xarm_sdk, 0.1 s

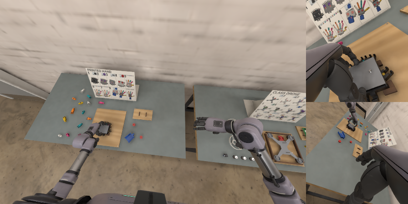R 340 -300 299, 0 0 -100, 18 98 1, 96, tips 15 -12 123, 26 105 124, 5 106 125, -16 106 122, -40 102 103. L 299 458 44, 3 -7 -100, -99 -14 -2, 37, tips 14 -12 115, 24 -82 118, 5 -45 63, -12 -43 56, -28 -41 51. Base. Camera 218 6 944, 39 4 -92, 11 -99 0
right.set_servo_cartesian([339.9, -299.8, 298.9, 179.7, 0.1, 169.9])
right.set_gripper_position(850)
right.move_thumb(15.0, -12.1, 123.0)
right.move_index(25.9, 105.5, 124.4)
right.move_middle(5.0, 106.4, 125.3)
right.move_ring(-16.1, 106.2, 121.7)
right.move_little(-39.7, 102.1, 103.2)
left.set_servo_cartesian([299.4, 458.1, 44.5, -178.6, -4.2, -82.1])
left.set_gripper_position(327)
left.move_thumb(14.5, -11.6, 115.0)
left.move_index(23.9, -81.7, 117.6)
left.move_middle(5.0, -45.4, 63.4)
left.move_ring(-11.8, -43.4, 56.4)
left.move_little(-27.8, -40.6, 51.1)
base.move(0.0, 0.0, 0.0)

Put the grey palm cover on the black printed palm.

right.move_thumb(15.0, -12.0, 123.1)
right.move_index(25.9, 105.4, 124.4)
right.move_middle(5.0, 106.3, 125.3)
right.move_ring(-16.1, 106.2, 121.8)
right.move_little(-39.7, 102.0, 103.2)
left.set_servo_cartesian([299.4, 458.1, 39.6, -178.6, -4.2, -82.1])
left.set_gripper_position(194)
left.move_thumb(15.9, -22.6, 113.4)
left.move_index(22.9, -70.7, 115.6)
left.move_middle(5.0, -44.6, 63.9)
left.move_ring(-11.7, -43.4, 56.3)
left.move_little(-27.4, -39.9, 51.6)
base.move(0.1, -0.1, 0.0)
